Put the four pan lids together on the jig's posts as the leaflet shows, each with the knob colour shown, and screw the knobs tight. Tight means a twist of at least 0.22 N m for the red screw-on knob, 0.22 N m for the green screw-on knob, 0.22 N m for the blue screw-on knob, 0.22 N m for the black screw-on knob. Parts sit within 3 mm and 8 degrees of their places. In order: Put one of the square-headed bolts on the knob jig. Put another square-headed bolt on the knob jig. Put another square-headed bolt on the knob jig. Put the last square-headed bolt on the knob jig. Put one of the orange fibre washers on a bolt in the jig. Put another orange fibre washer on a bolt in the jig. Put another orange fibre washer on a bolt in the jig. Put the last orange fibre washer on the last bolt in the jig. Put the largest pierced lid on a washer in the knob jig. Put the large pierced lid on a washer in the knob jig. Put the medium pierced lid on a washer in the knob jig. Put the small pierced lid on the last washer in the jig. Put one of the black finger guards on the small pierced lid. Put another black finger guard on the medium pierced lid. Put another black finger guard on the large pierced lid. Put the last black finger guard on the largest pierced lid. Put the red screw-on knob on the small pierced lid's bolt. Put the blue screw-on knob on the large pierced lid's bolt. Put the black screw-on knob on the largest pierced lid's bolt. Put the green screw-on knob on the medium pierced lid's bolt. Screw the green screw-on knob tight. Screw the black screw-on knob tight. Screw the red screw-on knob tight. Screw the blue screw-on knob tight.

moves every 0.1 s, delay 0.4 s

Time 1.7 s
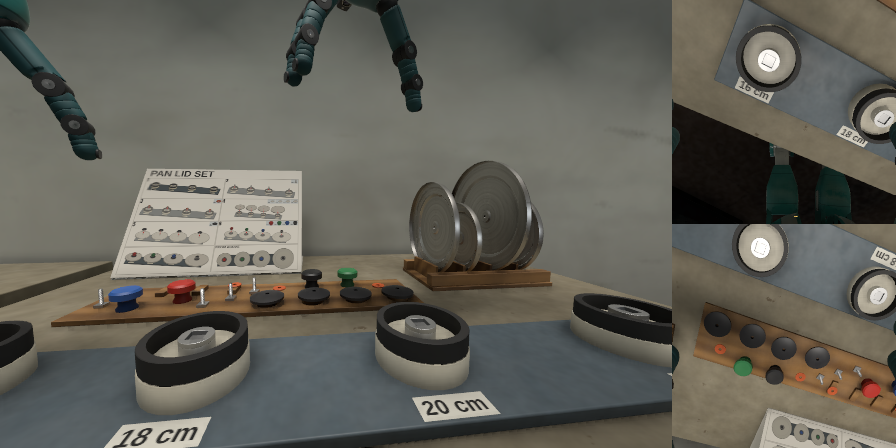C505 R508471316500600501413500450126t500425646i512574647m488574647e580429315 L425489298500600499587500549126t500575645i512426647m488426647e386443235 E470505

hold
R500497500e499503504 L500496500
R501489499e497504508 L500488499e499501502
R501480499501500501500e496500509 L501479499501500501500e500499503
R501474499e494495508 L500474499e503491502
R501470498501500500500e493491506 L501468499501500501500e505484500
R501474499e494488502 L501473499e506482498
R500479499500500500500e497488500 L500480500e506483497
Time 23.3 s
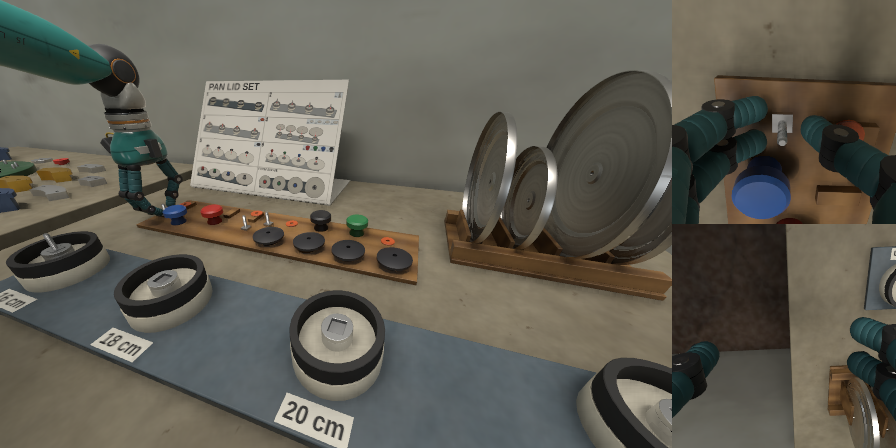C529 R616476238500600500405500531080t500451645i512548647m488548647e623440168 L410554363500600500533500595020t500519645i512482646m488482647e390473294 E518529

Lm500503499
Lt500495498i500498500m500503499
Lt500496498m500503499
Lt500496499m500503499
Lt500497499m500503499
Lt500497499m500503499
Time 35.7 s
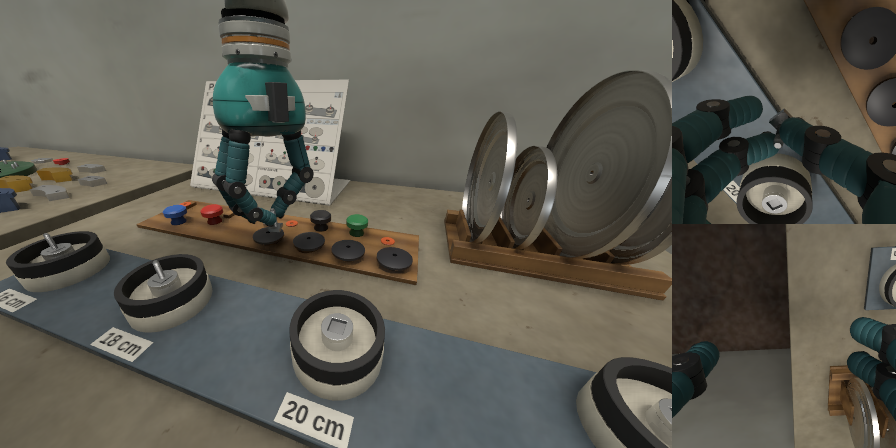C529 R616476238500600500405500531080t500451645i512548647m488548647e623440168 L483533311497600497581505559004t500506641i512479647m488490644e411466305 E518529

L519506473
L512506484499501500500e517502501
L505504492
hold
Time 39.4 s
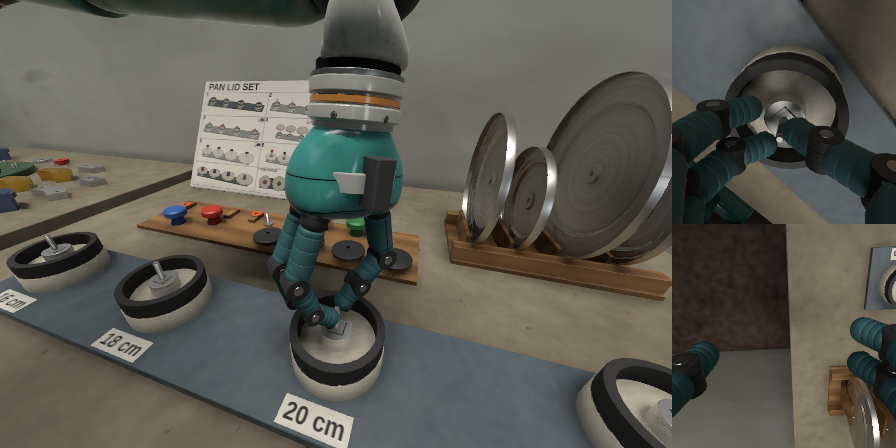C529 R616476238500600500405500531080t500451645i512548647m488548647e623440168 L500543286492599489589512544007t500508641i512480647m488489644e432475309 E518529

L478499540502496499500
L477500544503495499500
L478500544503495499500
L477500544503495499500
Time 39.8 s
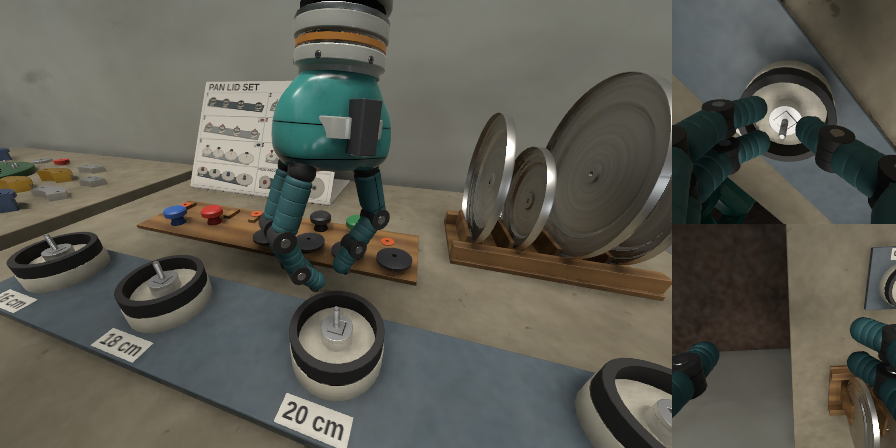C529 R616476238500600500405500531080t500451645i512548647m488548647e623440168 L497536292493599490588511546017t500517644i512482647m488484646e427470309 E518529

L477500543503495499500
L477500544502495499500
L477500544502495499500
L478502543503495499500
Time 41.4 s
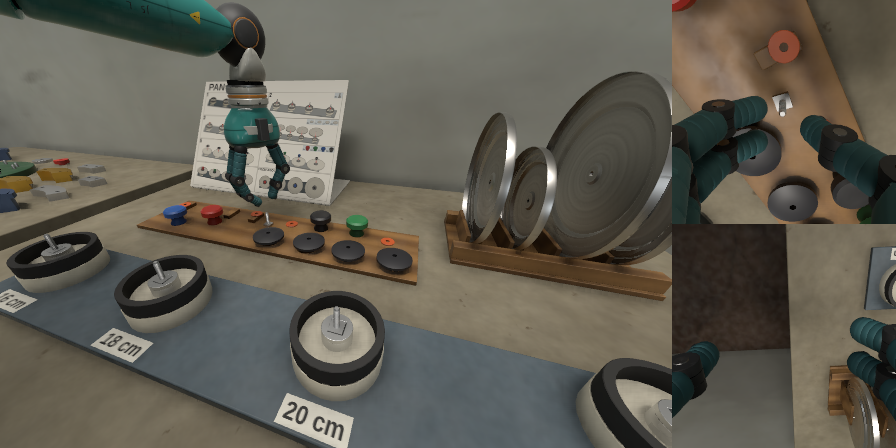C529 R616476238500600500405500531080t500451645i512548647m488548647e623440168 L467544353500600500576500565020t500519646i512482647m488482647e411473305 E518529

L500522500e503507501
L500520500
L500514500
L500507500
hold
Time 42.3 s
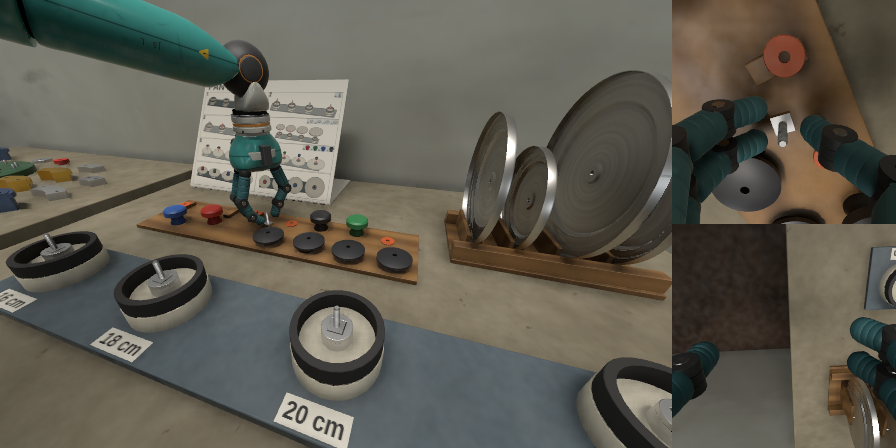C529 R616476238500600500405500531080t500451645i512548647m488548647e623440168 L467554353500600500576500565020t500519646i512482647m488482647e412477305 E518529

Lt500495498i500498500m500503499
Lt500495498m500503499
Lm500503499
Lt500496498m500503499
Lt500496499m500503499
Lm500503499
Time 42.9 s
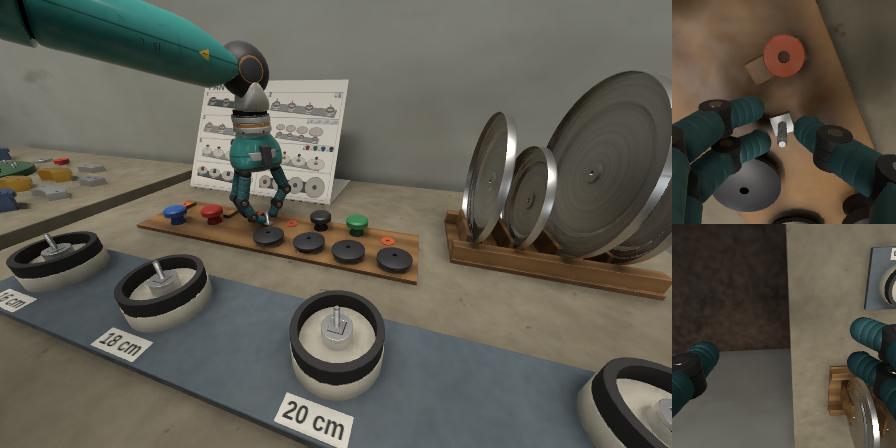C529 R616476238500600500405500531080t500451645i512548647m488548647e623440168 L467554353500600500576500565015t500514644i512480647m488485646e412477305 E518529

Lt500497499m500503499
Lt500497499m500503499
Lt500497499m500503499
Lt500497499m500503499
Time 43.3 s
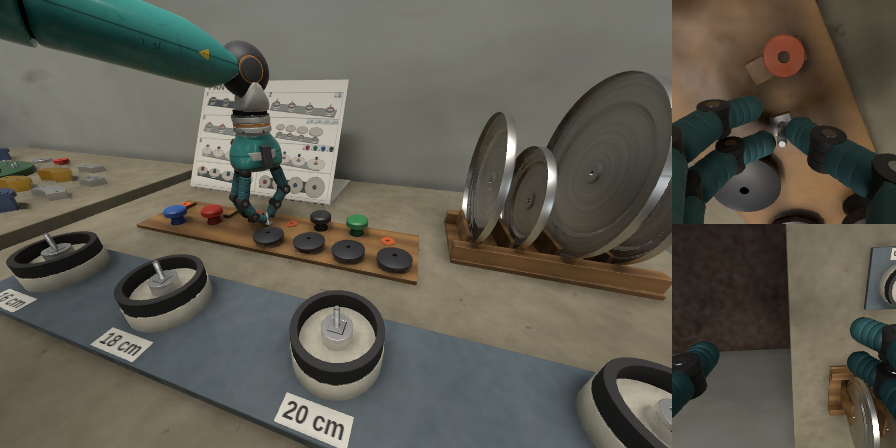C529 R616476238500600500405500531080t500451645i512548647m488548647e623440168 L467554353500600500576500565009t500509642i512479647m488488645e412477305 E518529

hold
L500499500
L500493500
L500484500
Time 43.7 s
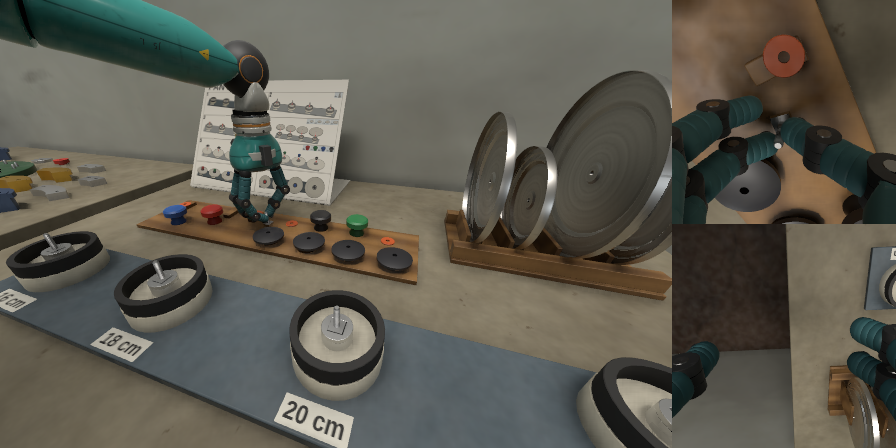C529 R616476238500600500405500531080t500451645i512548647m488548647e623440168 L467554353500600500576500565005t500507641i512479647m488490644e412477305 E518529

L502472498
L505463494
L514462487
L524468479499500500500
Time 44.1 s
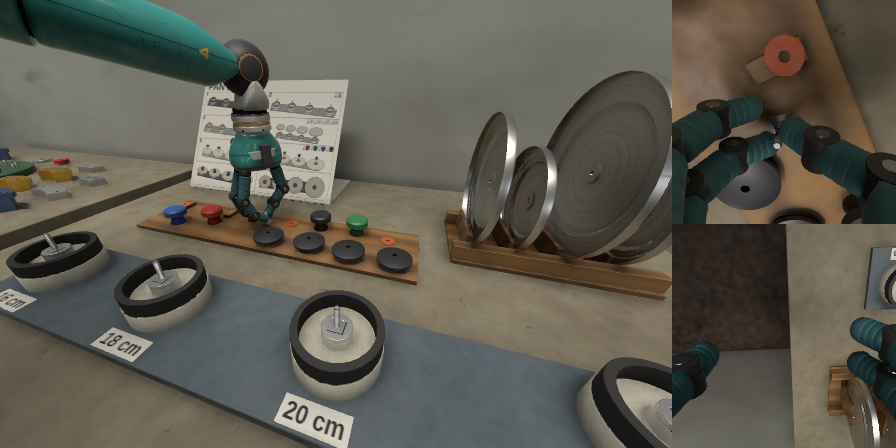C529 R616476238500600500405500531080t500451645i512548647m488548647e623440168 L467553353500600500576500565004t500506641i512479647m488490644e412476305 E518529

L531481471498500500500
L536492466
L539498464499501501500
L539499465499501501500
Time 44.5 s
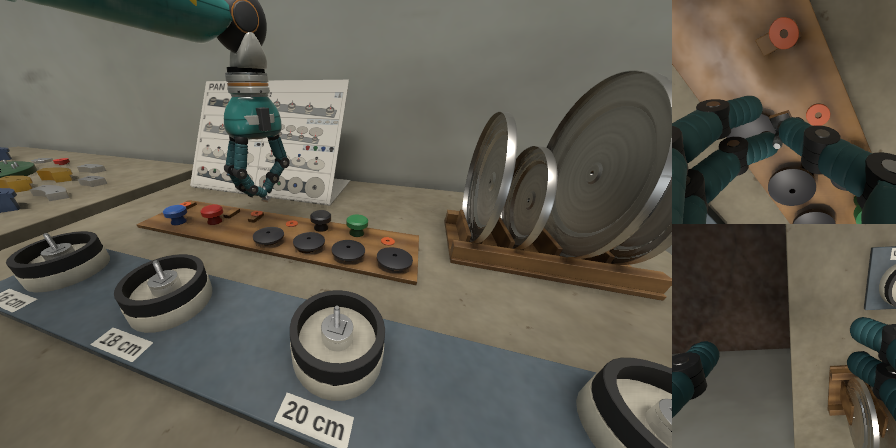C529 R616476238500600500405500531080t500451645i512548647m488548647e623440168 L470539350500600501576500565004t500506641i512479647m488490644e411469305 E518529

L539501464
L539501464498500500500
L539500464e531500505
L538500464498501501500
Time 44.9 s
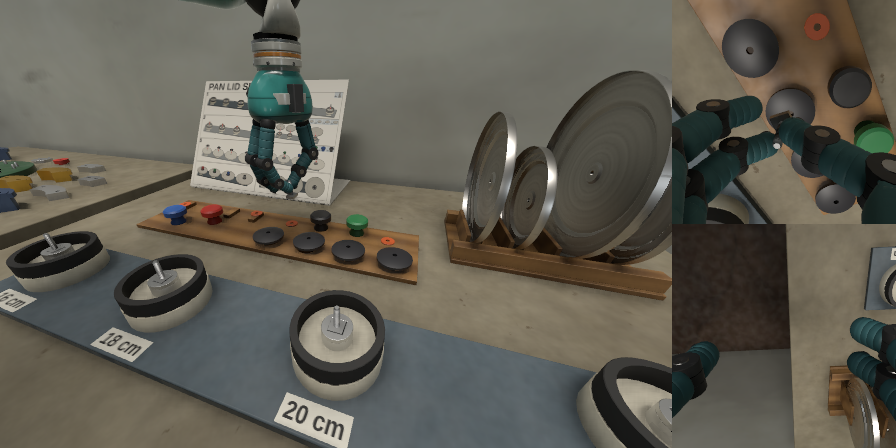C529 R616476238500600500405500531080t500451645i512548647m488548647e623440168 L485533336499600499576501565004t500506641i512479647m488490644e416467307 E518529

L539500464
L538500465
L539500464499501500500
L539500464
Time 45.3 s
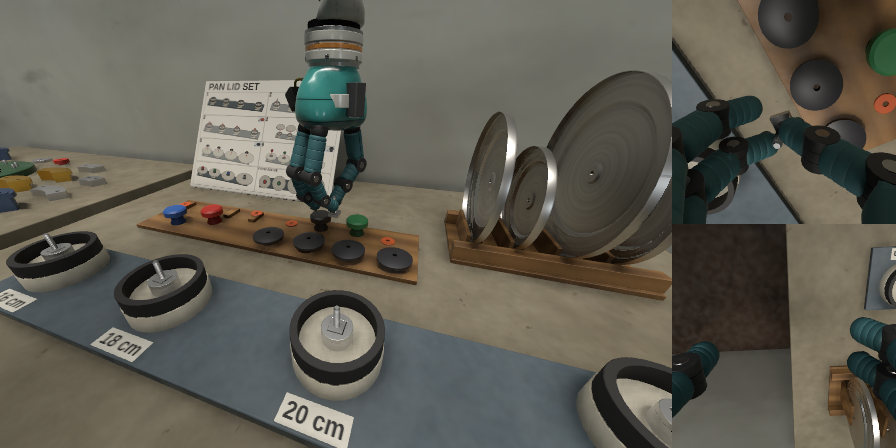C529 R616476238500600500405500531080t500451645i512548647m488548647e623440168 L501533320498600498576503565004t500506641i512479647m488490644e429468309 E518529

L538500464499500500500
L539500464499500500500
L538500465498501500500
L539500464
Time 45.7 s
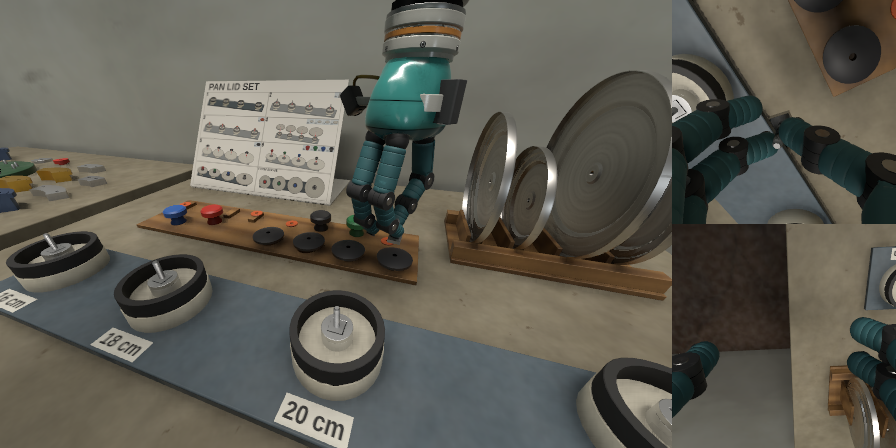C529 R616476238500600500405500531080t500451645i512548647m488548647e623440168 L518533304497600496577505564004t500506641i512479647m488490644e445469309 E518529

L538500464499500500500
L538500465
L537503466499501500500
L534505468
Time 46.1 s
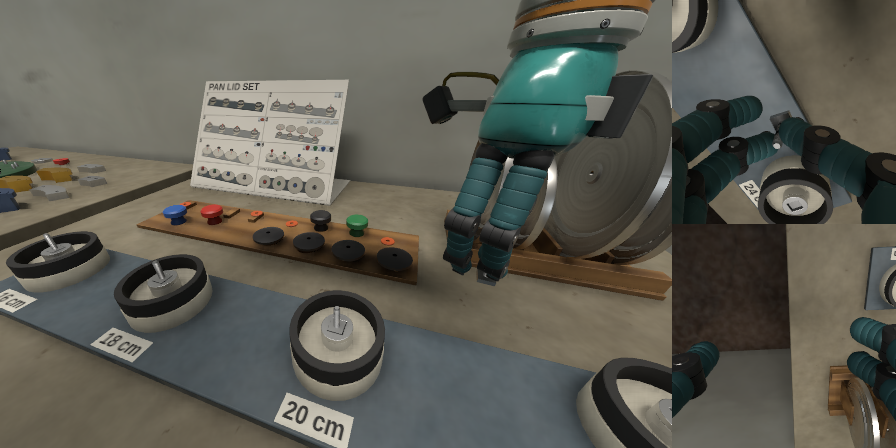C529 R616476238500600500405500531080t500451645i512548647m488548647e623440168 L535533287496600494577506563004t500506641i512479647m488490644e464470306 E518529

L525506476
L515506486500500500500
L507504494
hold
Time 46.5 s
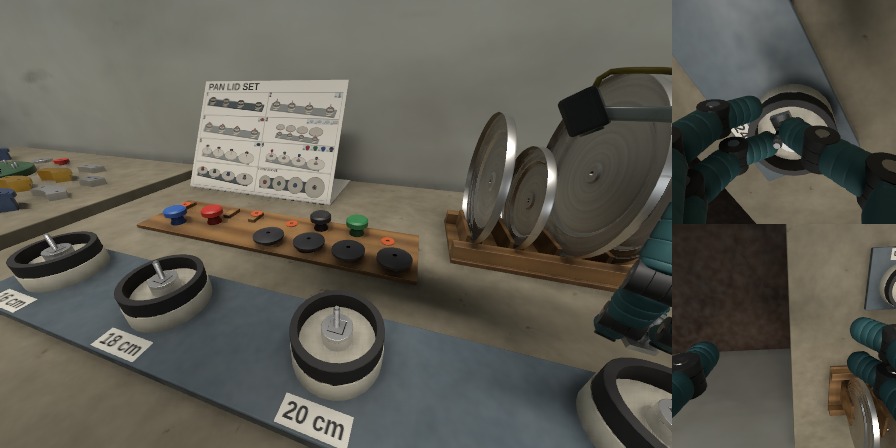C529 R616476238500600500405500531080t500451645i512548647m488548647e623440168 L552534272496600493578508562004t500506641i512479647m488490644e482471297 E518529

hold
hold
L499501501500499500500
L499503502499498500500
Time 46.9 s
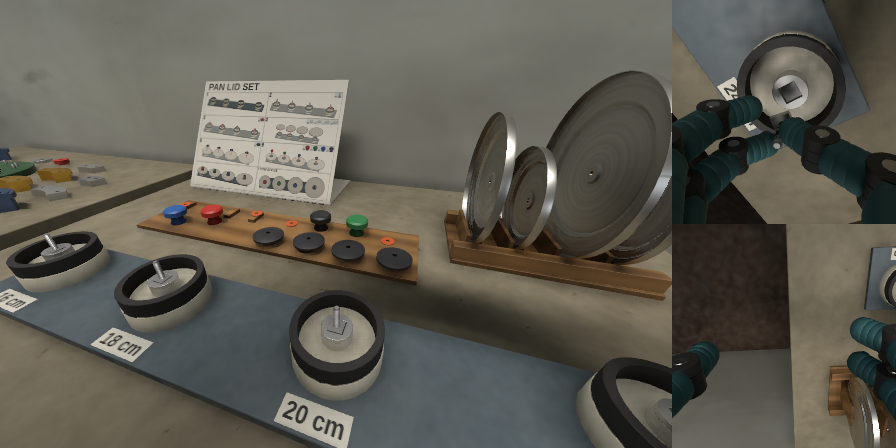C529 R616476238500600500405500531080t500451645i512548647m488548647e623440168 L559536264495600493578509562004t500506641i512479647m488490644e491472290 E518529

L499505502498497500500
L499505503498497501500
L499505503499497501500
L499505502499497500500
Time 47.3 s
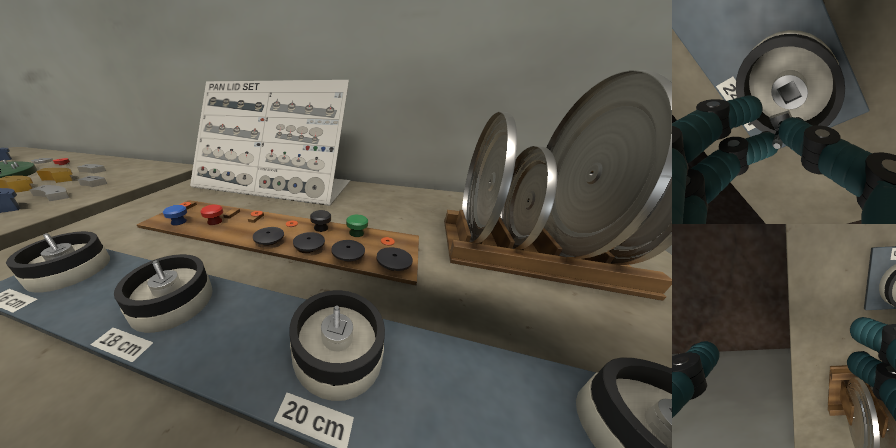C529 R616476238500600500405500531080t500451645i512548647m488548647e623440168 L559536264495600492577508563004t500506641i512479647m488490644e490473291 E518529

L498505502498497500500
L498505502498497501500
L499505503499497501500
L499505503499497500500
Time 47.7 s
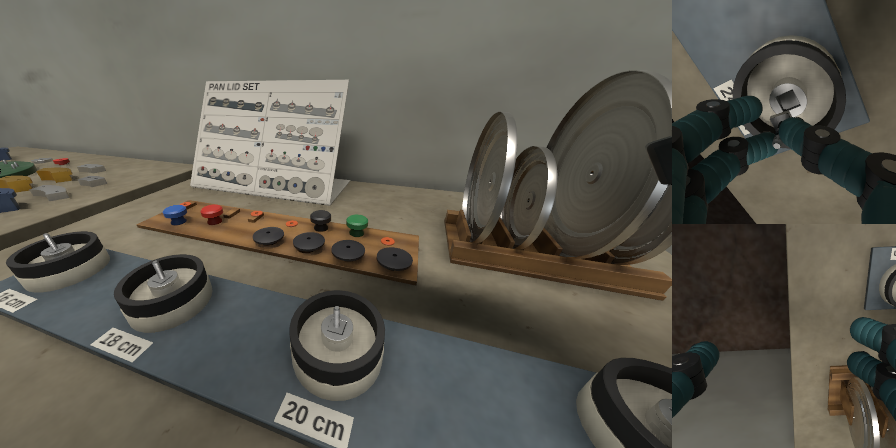C529 R616476238500600500405500531080t500451645i512548647m488548647e623440168 L559539265495599490574511566004t500506641i512479647m488490644e490474291 E518529

L499505502499497500500
L499506501
L500506500
L500506500
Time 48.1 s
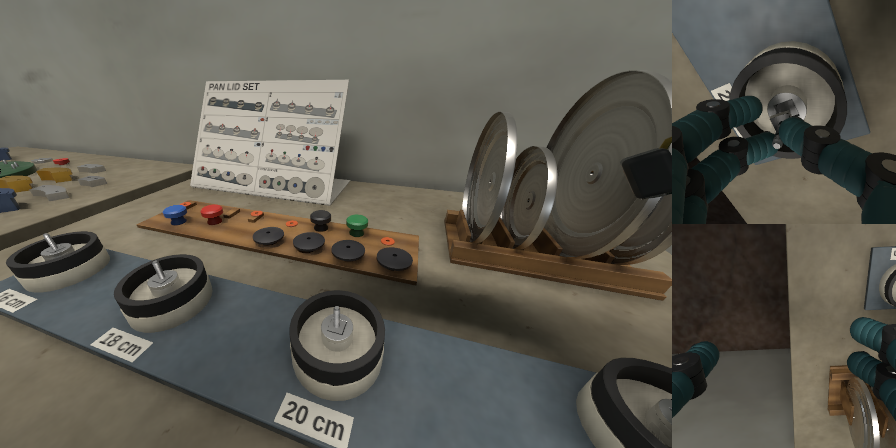C529 R616476238500600500405500531080t500451645i512548647m488548647e623440168 L558541266494599487571513569004t500506641i512479647m488490644e489476291 E518529

L500506500
L500505500
L500503500
hold
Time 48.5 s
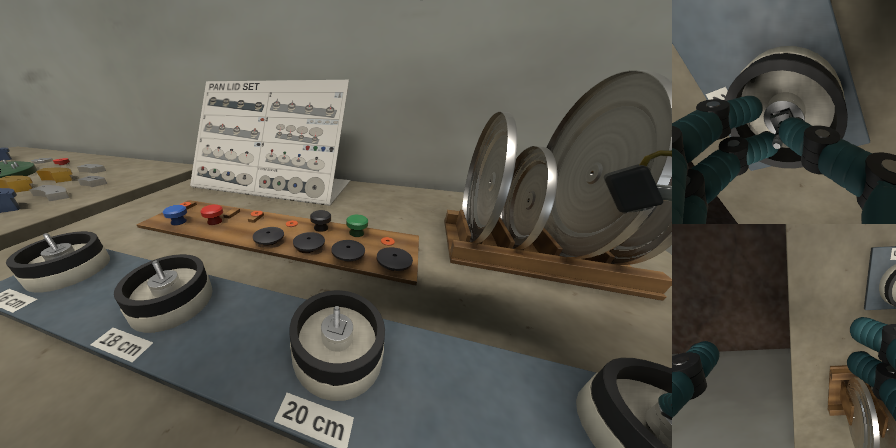C529 R616476238500600500405500531080t500451645i512548647m488548647e623440168 L558543267495599486570513570004t500506641i512479647m488490644e488478292 E518529

hold
hold
Lt500499500m500501500
Lt500501500m500499500
